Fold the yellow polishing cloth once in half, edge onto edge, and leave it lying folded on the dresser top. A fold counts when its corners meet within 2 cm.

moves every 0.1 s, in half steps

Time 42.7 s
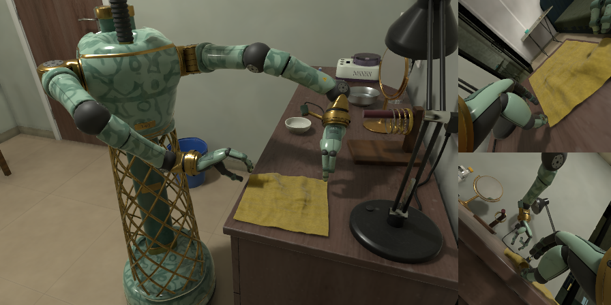C531 R504614417581557484556418488030t513518604i518561605m503561605e421569408 L552612411497600491523509597014t513480604i513442605m505464562e513551453

hold
R498500502500498500500
hold
hold
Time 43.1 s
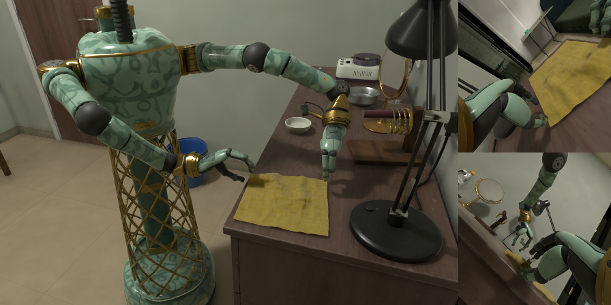C531 R504614417581556485555417489030t513518604i518561605m503561605e422570409 L552612411498600491523509597014t513480604i513442605m505464562e513551453

hold
hold
R496498502 L492498503
R494496501
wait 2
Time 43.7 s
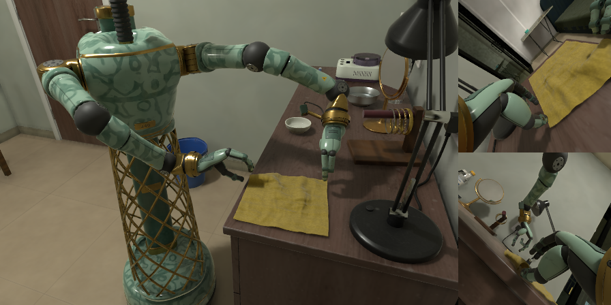C531 R504614417581556485555417489030t513518604i518561605m503561605e421569408 L552611411498600491523509597014t513480604i513442605m505464562e513550452

hold
L494512503
L494524503
L494530503
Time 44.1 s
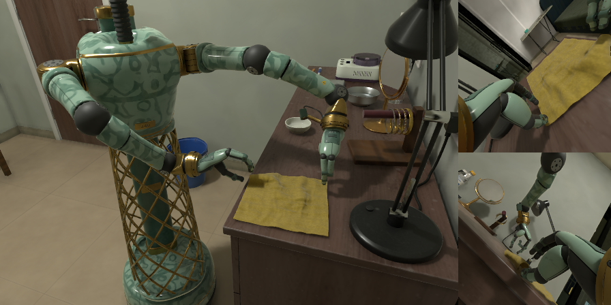C531 R504614417581556485555417489030t513518604i518561605m503561605e421569408 L552615411498600491523509597014t513480604i513442605m505464562e513552452

L494530503498500500500
L494522503
L494514503
hold
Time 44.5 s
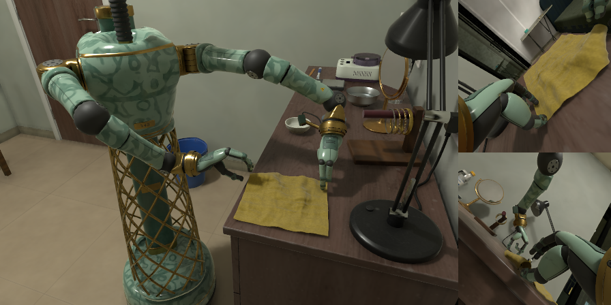C531 R503613418581556485555417489030t513518604i518561605m503561605e421569408 L551618411498599490523510597013t511478604i513442605m505464562e514555453

L496510500
L498510500
Lt502501501
R500500500 Lt502502501
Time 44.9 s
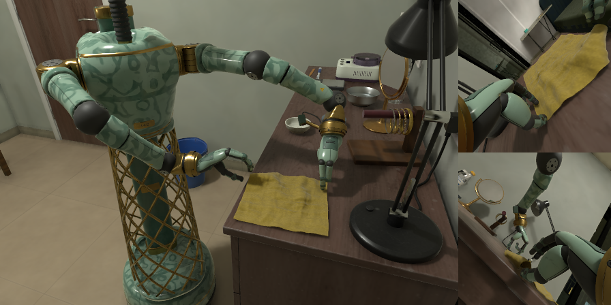C531 R504614417581556485555417489030t513518604i518561605m503561605e422570409 L551618411498600490523510597013t512479604i513442605m505464562e514556453

R506500499
R512500495
R517498493 Lt502502501
R519498492e502512504
